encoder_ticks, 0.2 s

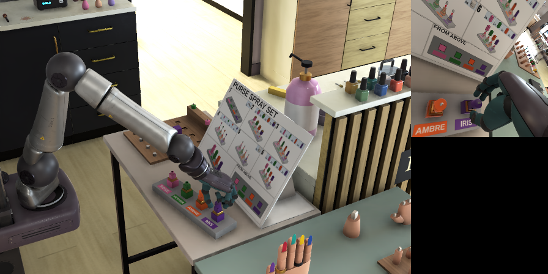R joints 45 24 9 102 23 22 -41, 504 -280 82, -2 0 -100, 96 -28 -2, 27, tips 15 26 124, 24 68 125, 6 68 125, -10 40 66, -22 39 59. Torso joints 558. Base. Camera -84 -1344 1033, 39 76 -51, 89 -45 1
2561,2316,2147,3208,2313,2304,1584,27,15,26,124,24,68,125,6,68,125,-10,40,66,-22,39,59,558,0,0,2048

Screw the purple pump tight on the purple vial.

2742,2398,2316,3110,2375,2498,1197,27,15,26,124,24,67,125,6,68,125,-10,40,66,-21,39,59,558,0,0,2048
